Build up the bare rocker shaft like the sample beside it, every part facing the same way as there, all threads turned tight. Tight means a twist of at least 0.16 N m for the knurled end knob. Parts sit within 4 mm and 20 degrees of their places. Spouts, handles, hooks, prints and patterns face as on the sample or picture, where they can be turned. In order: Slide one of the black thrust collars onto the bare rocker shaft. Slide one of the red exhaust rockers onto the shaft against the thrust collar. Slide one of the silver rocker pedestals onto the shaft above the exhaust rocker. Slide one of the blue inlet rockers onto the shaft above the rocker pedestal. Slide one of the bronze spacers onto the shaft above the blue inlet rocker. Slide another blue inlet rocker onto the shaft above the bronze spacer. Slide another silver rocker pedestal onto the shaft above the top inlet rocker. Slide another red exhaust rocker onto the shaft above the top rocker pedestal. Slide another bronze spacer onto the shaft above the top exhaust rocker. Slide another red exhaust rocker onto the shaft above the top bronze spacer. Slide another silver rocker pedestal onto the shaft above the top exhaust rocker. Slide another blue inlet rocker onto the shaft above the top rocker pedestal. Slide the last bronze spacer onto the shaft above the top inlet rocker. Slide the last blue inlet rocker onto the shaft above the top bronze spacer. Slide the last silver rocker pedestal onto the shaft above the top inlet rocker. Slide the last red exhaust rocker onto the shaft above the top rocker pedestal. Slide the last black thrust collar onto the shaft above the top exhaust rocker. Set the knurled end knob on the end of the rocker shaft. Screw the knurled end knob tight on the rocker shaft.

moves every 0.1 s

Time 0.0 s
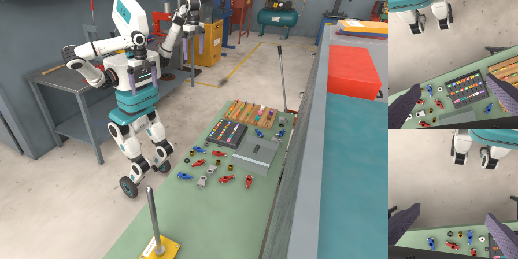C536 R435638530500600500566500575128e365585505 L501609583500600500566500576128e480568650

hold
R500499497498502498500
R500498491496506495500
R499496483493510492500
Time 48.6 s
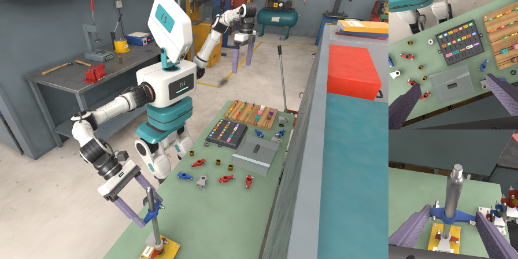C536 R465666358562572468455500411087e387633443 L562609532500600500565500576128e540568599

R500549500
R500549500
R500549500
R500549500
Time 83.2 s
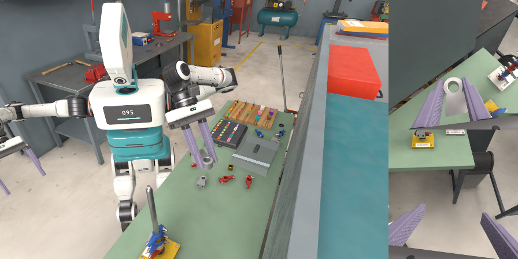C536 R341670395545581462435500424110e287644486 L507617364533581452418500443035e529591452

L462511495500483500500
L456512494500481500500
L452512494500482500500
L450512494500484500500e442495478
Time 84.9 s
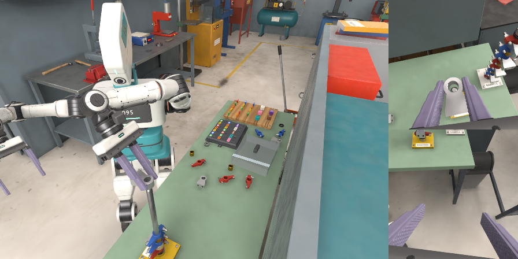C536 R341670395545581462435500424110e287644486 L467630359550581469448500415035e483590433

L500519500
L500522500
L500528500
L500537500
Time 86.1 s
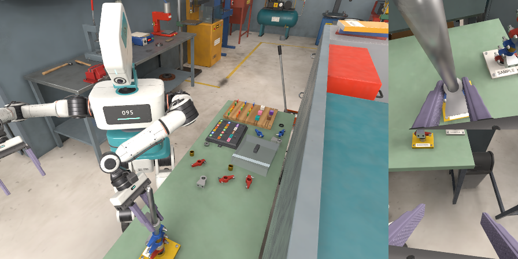C536 R341670395545581462435500424110e287644486 L467684358551581470449500414035e490610423

L499527500
L499516500500500500525
L500507500
hold
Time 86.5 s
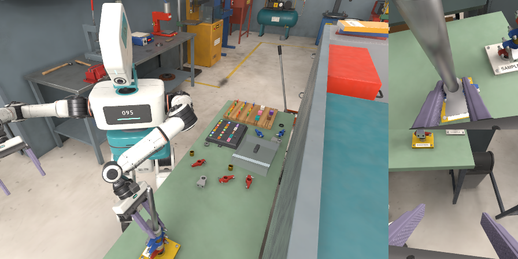C536 R341670395545581462435500424110e287644486 L467692358551581470449500414041e489613421

L500500501
hold
hold
hold
hold
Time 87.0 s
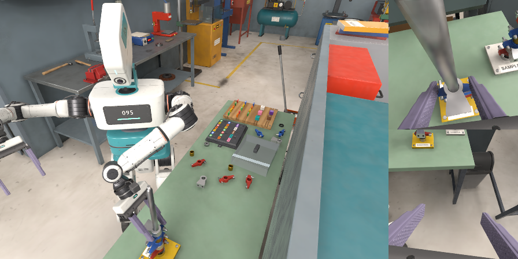C536 R341670395545581462435500424110e287644486 L467692359551581470449500414060e490613421

L495495503
L488489507
L481483512
L479480517
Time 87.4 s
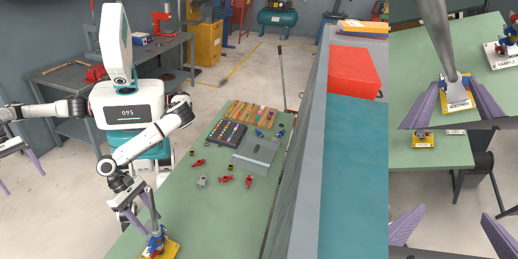C536 R341670395545581462435500424110e287644486 L461687362550581470449500414060e487611422

L480481527501499502500
L484485535502498504500
L490491536503498504500
L496496533503498504500
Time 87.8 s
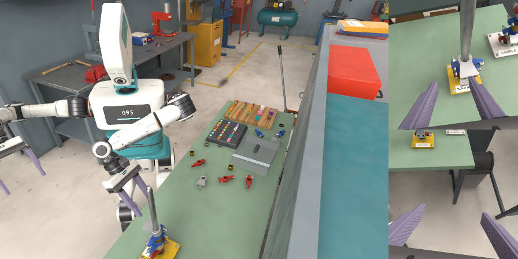C536 R341670395545581462435500424110e287644486 L455681377547584473451499413060e488605425

L499499525502498503500
L500500516502499502500
L500500508
L500500502
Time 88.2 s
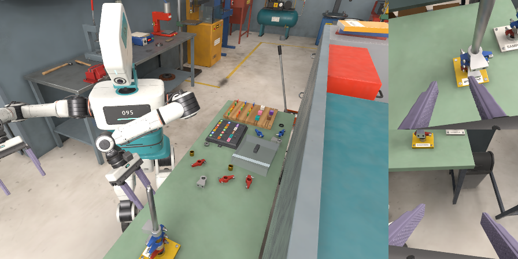C536 R341670395545581462435500424110e287644486 L455681383545586475452500413060e492603426

hold
hold
B500500503
B500500512
L500500500 B500500525
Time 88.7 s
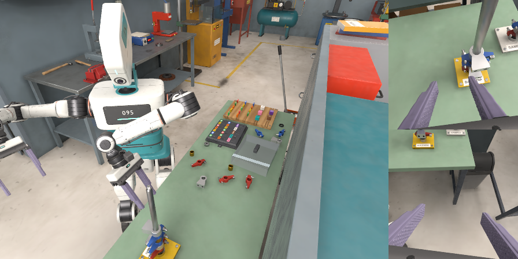C536 R342670394545581463436500423110e287644484 L456681383545586476453500412060e493603427

L501500500 B500500539
R501500499 L501500500500499500500 B500500550
L501500500 B500500559
R501500500 B500500567
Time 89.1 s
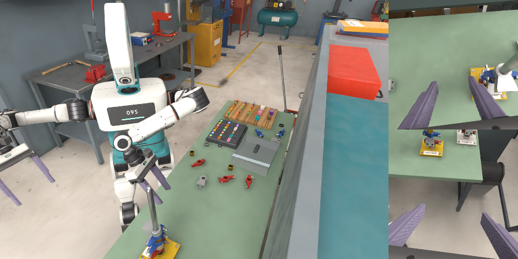C536 R359670383550581469448500415110e291644465 L473681389549586483467500406060e503603438

R501500500 L501500501 B500500572
B500500575
B500500575
B500500572
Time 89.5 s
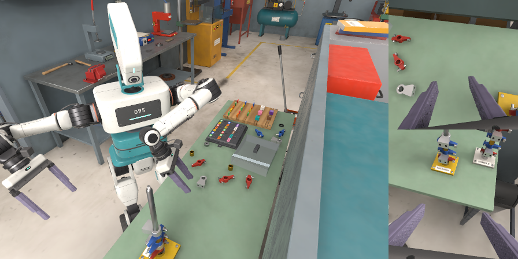C536 R387670372556581482468500405110e302644436 L497681404551586494489500401060e516603457

B500500567
B500500560
B500500550
B500500539
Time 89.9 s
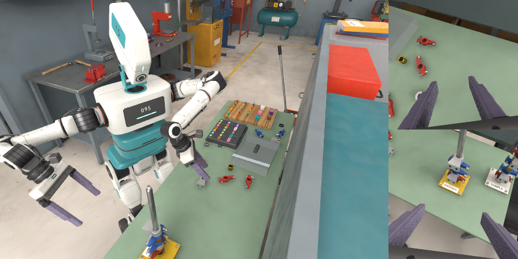C536 R412670368558581492486500401110e317644415 L514681419551586504507500400060e522603475

R499500500 L499500499 B500500527
B500500514
R498500500 L499500499
hold
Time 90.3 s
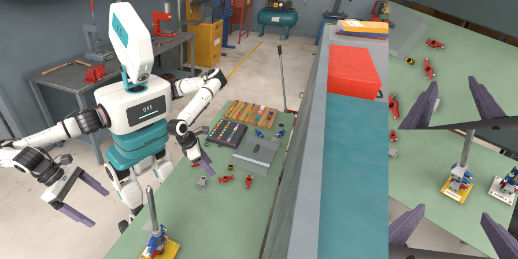C536 R418670367558581495491500400110e321644410 L518681424551586507512500401060e523603480

hold
hold
L501500501500501500497
L504499503500505500500
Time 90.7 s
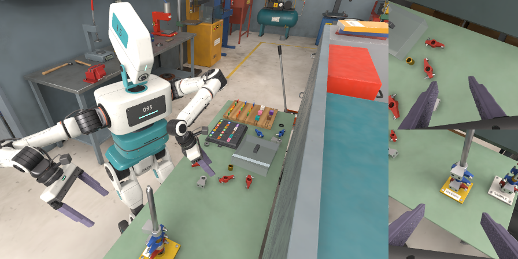C536 R418670367558581495491500400110e321644410 L518681424551586506512500401060e523603480

L509498507500511501500
L515497512500518502500
L519496515500524502500
L520497517500527502500
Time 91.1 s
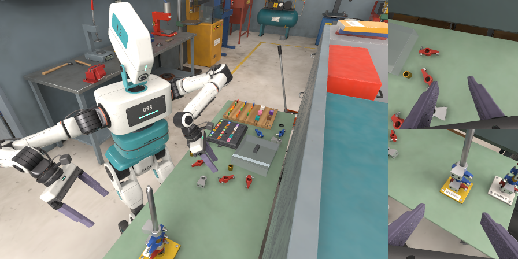C536 R418670367559581495491500400110e321644410 L524680428549587493486500401057e532601492

L519497518501528502500
L518497519501528502500
L517498519501528502500
L516499520501529501500e518512559
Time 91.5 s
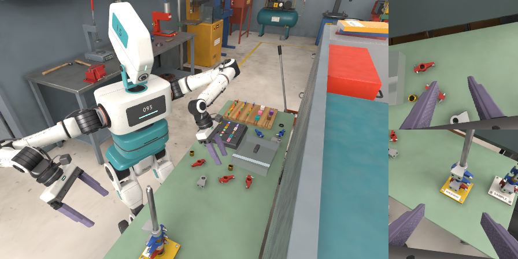C536 R418670367559581495491500400110e321644410 L532679436540588474446500416057e545604516

L515499520501529500500
L512500521501528500500
L511501521500528500500
L509502521500529500500
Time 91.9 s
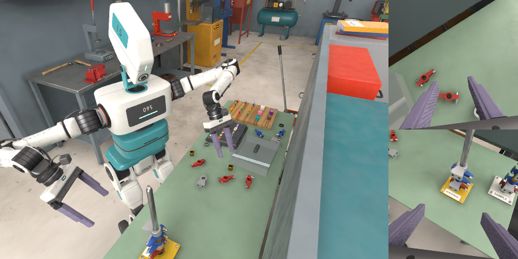C536 R418670367559581495491500400110e321645410 L538678445525588460416500446057e550613541

L506503522500529500500
L502505523499529499500
L498508523498529499500
L494512524497529500500
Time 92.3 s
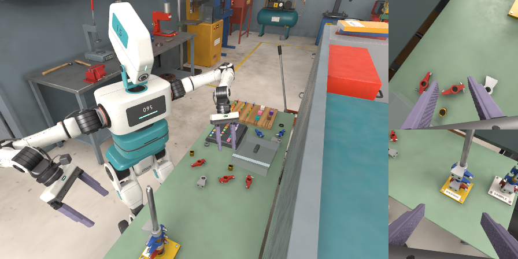C536 R418670367559581495491500400110e321645410 L539681455506587451401500487057e547626562

L491515524496529500500
L486520525495529500500
L481524526495529501500
L477528527494529502500
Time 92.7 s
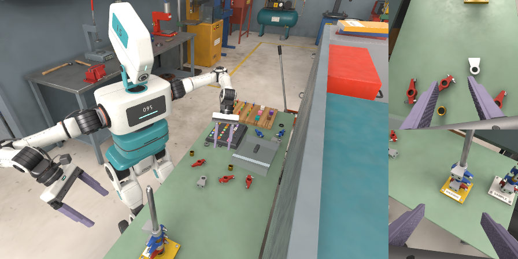C536 R418670367559581495491500400110e321645410 L533689466483583447404500530057e540636577

L474532528494528502500
L470536528494527503500
L468537528494527504500
L470535526495524504500
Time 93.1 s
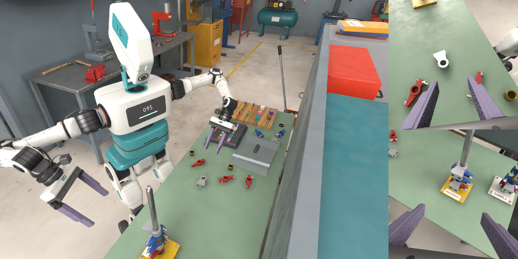C536 R418670367558581495491500400110e321644410 L521704478458577451424500565057e534641584

L473532522496520504500
L480524516497515503500
L487516511498510502500
L493508506500505501500
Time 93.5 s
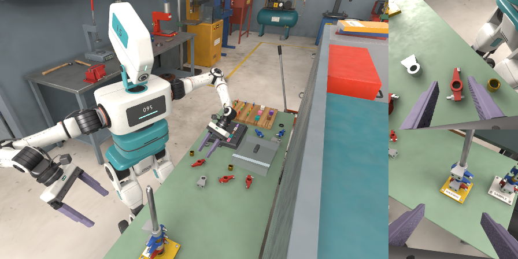C536 R418670367558581495491500400110e321644410 L512715486444572459441500581057e535641583

hold
hold
hold
L496507496
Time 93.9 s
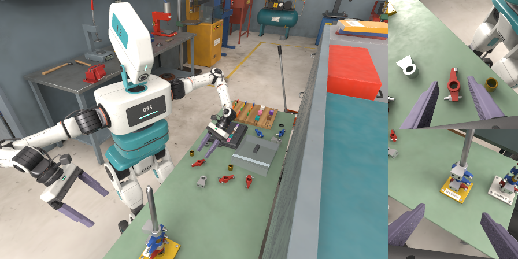C536 R418670367558581495491500400110e321644410 L511715487443572460442500581057e535641583

L492516492500501500500
L490522492
L492523493
L495521496
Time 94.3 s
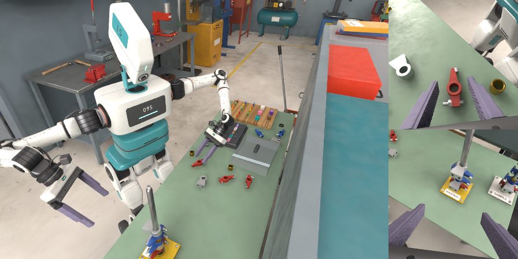C536 R418670367558581495491500400110e321644410 L507724483443572461443499582057e540640576

L498516498499500500460
L500510500500500500460
L500504500500500499460
L500501500
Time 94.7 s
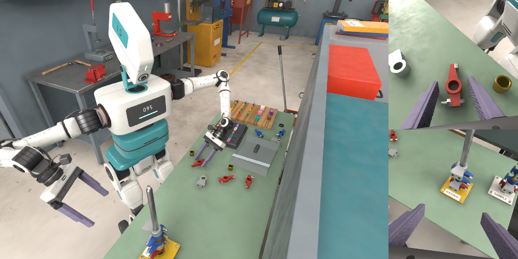C536 R418670367558581495491500400110e321644410 L507729483443572460443500582053e542640573

L500500500500500500460
L500500500500500500468
hold
hold
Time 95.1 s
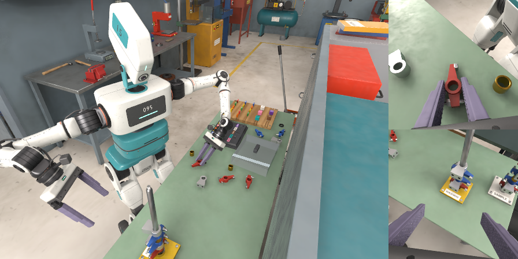C536 R418670367558581495491500400110e321644410 L507729483443572460443500582031e542640573

hold
hold
L500490500
L499478498
L497466490500499500500
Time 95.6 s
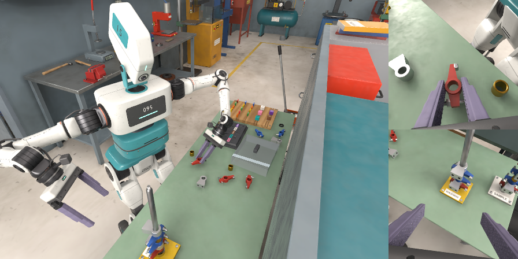C536 R418670367558581495491500400110e321644410 L506723482444572460443500582031e541640575

L494459481500498501500
L491458471500497501500
L488461464500496501500
L486464460500495500500
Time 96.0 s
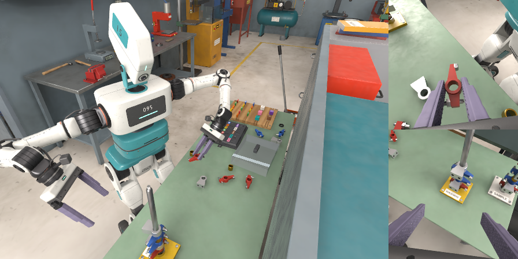C536 R418670367558581495491500400110e321644410 L502705469445572458439499579031e543638571

L486464459499494500500
L486464459499495501500
L487464460499495501500
L487464460499495500500
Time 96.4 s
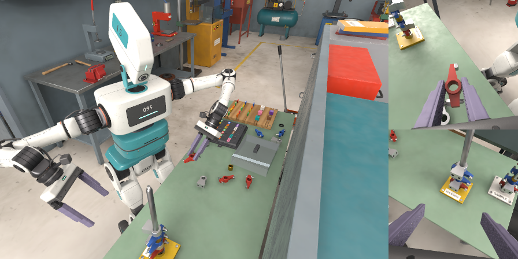C536 R418670367558581495491500400110e321644410 L496690451449572454433500574031e550632556

L487464459499494500500
L487464459500494500500
L487464459500495501500
L487464460499495501500
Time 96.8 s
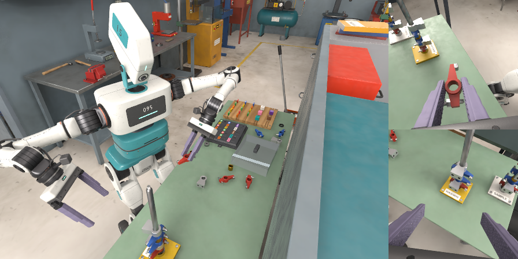C536 R418670367558581495491500400110e321644410 L490674433452573450427499569031e552621538

L487464460499495500500
L487464460499495500500
L487464459499495500500
L488464459499494500500e485474465
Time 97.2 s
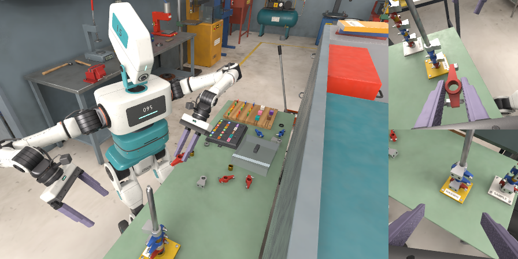C536 R418670367558581495491500400110e321644410 L484658416456572447422500563031e549611521

L488464460499494500500e482474466
L487464460499495500500e480477467
L487464460499495500500e478480467
L487464460499495500500e475481467
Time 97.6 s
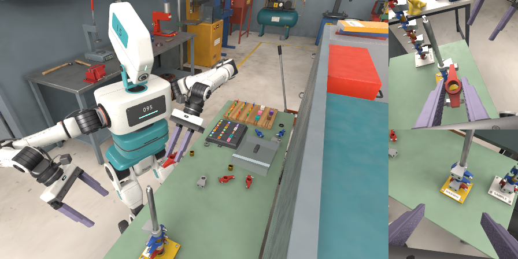C536 R418670367558581495491500400110e321644410 L478643398461572443418500557031e539600505

L487464459499495500500e472483467
L487465459499495500500e470486467
L487468457499495500500e467489466
L485474454499495500500
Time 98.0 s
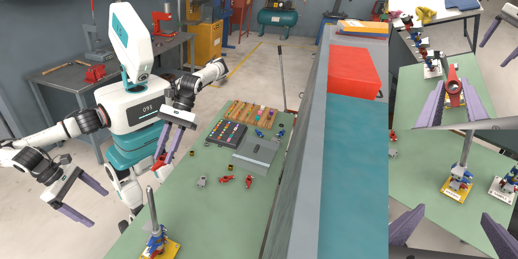C536 R418670367558581495491500400110e321644410 L472628380465573441414500551031e526594490

L484483451499495500500
L485493453499496500500
L488500458499497500500
L492506470498497500500
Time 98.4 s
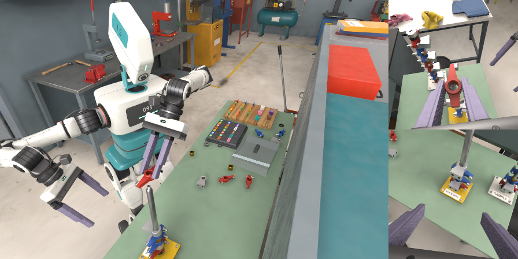C536 R418670367558581495491500400110e321644410 L465626361468573440412500547031e507597473

L496509483
L500506493
hold
hold
hold
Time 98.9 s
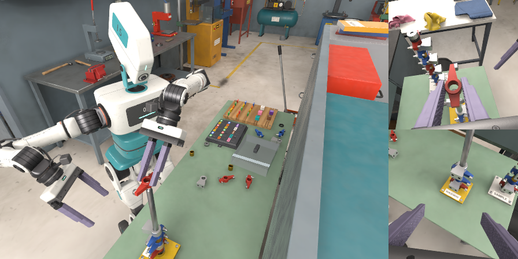C536 R418670367558581495491500400110e321644410 L464629358468572438411500546031e504599470

L501507500
L501514500
L501517500
L500518501
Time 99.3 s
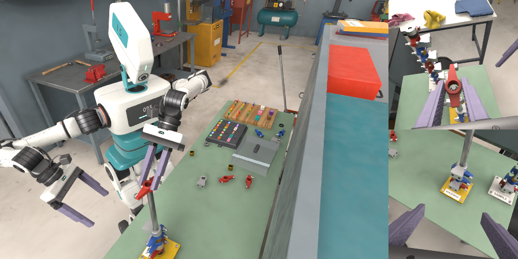C536 R418670367558581495491500400110e321644410 L464634358469572438411500546031e507600471

L500524501
L500533500
L500540500501500501500
L500545500
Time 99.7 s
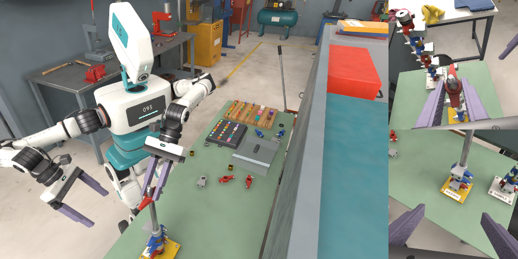C536 R418670367558581495491500400110e321644410 L464647358468572438411500545031e511605470

L500548500
L500549500e506514497
L500549500
L500548501
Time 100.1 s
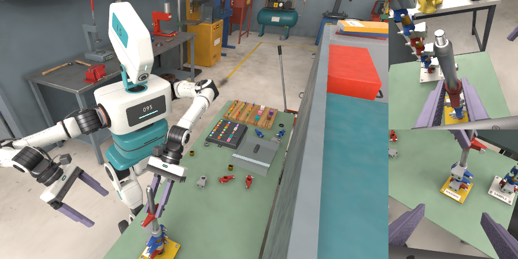C536 R418670367558581495491500400110e321644410 L464669358468572438411500545031e514612469

L500542501
L500533500
L500523501
L500515500500500500525
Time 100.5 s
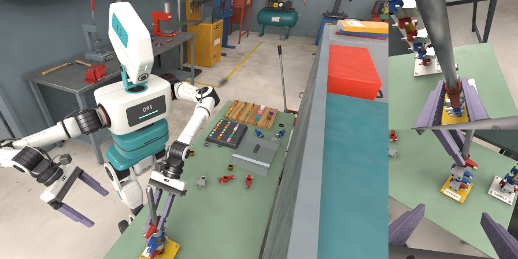C536 R418670367558581495491500400110e321644410 L464684358468572438411500546031e515618467

L500507500
hold
hold
hold
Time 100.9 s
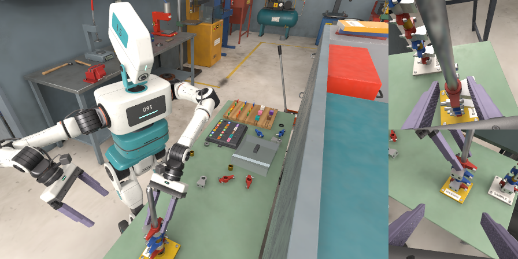C536 R418670367558581495491500400110e321644410 L464686358468572438411499546056e515619467

hold
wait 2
R507503506500499500460 L503494507
R516506513500498500460 L508487516500500500506
R526509521500496499460 L516480525
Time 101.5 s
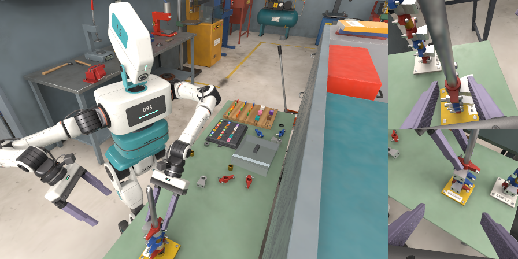C536 R421672370559581496493500400110e322643409 L466683361468572438411500546056e518616470

R533511527500495499500 L523479532
R538513531500494499460 L531485535500499499500
R540514533500494498470 L538494535501498500500
R541514533500494498500 L543501534501497500500
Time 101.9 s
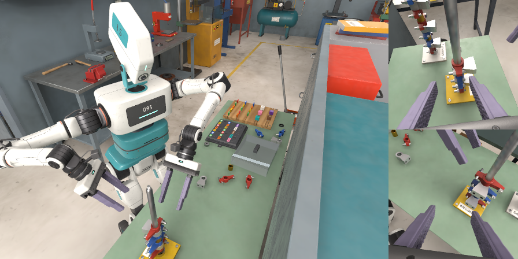C536 R437677383560580501501500400070e326639403 L479676376470572437410500544062e530608484

R541514533500494498500 L545504533501497500500e527497538
R541514533500493498500 L545505533501497500500
R540514533500493498500 L544506533501497500500
R541514532500494498500e541483473 L545507533501497500500
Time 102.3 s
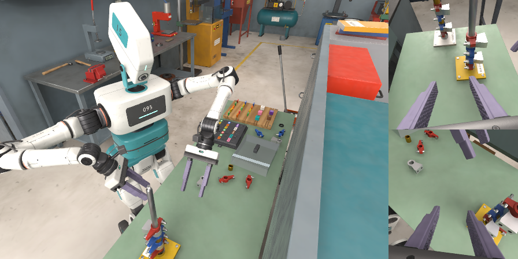C536 R455684397561579507511500401053e339633391 L499678390473572436408500539062e541608501

R541514533501494498500e545481475 L544506532501496500500
R541513533500494498500e551484477 L544506532501496500500
R540513532500494498500 L544507533501496499500
R540513532500494498500 L545506533501495499500
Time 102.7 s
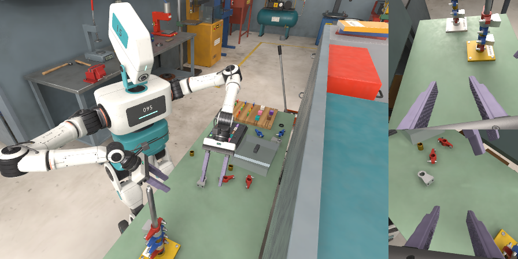C536 R473690411562578513520500402053e360626380 L518681404477573435406500534062e549613519

R541514532500494499500 L544507533501494500500e507509539
R541514532501494499500 L544507532501494500500
R541514532501494498500 L544507533501493500500
R541514531500494498500e556506501 L544507533501493500500
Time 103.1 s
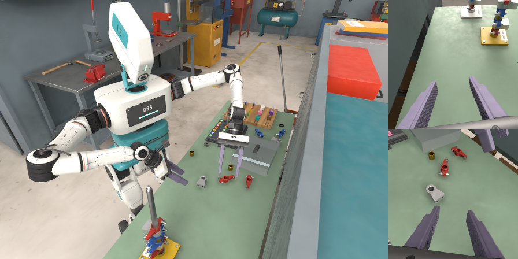C536 R491696426561576520530501404053e386627376 L538684418483573434403500525062e552618536

R541513531500494498500e554507505 L544507534501492500500
R541514531500494498500e551511508 L545508534501491500500
R541514531500495498500e550513512 L544508533501491499500
R541513531500495498500e548513516 L544508533501490499500e495516529
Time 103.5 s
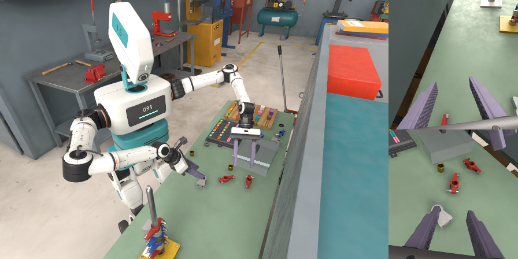C536 R509702440561575526538500408053e410631380 L557687433492574433401500512062e551623551

R541513531500494498500e544514518 L544508535501489500500
R541514531501494498500e542514521 L544509535501488500500
R541514531501494498500e541514525 L544509535501488500500
R541514530500494498500e538514527 L543510536501487500500
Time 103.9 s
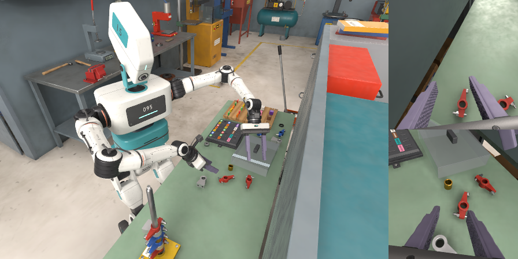C536 R526708454560573532547501412053e429637389 L577691448503575433400500495062e548629562

R541514530500495498500e536516530 L541511538501486500500
R538511528500495498500 L539510539501486500500
R533511523500495499500 L538511541502487500500
R525508516500497499500 L536513542502487500500
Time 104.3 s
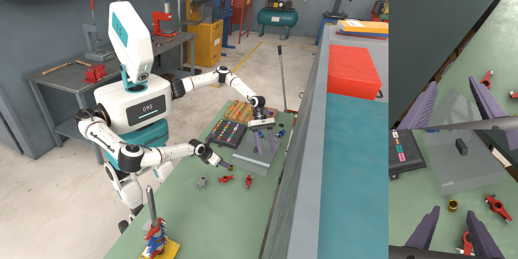C536 R542714467558572538554501416053e443644402 L594696465516576437403499475062e544633571

R516505509500498499500 L535513543502487500500
R508502503 L534512545502487500500
R503501500 L532512546501487500500
L529514547501487500500
